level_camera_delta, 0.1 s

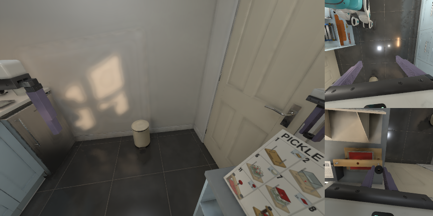R 569 308 323, 0 100 0, -9 0 100, 30. L -347 197 212, 0 100 0, -97 0 -26, 128. Base. Camera 527, 0 51 86, 100 0 0

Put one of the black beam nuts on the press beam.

R503502498500488500494 L500500500 B500500500
